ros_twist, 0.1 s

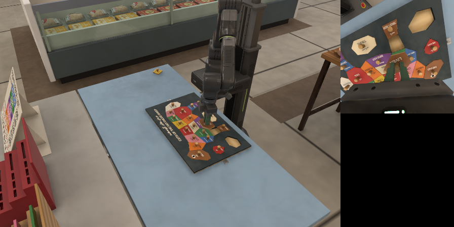R 402 387 88, 1 -1 -100, 31 95 -1, 13. Base. Camera 1014 1163 945, -36 -68 -64, -88 48 -1

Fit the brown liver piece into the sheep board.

twist: {linear: {x: -0.135, y: 0.204, z: 0.001}, angular: {x: 0.01, y: 0.00, z: -0.03}}
gripper: {position: 0.000}
cmd_vel: {linear: {x: 0.000, y: 0.000}, angular: {z: 0.00}}
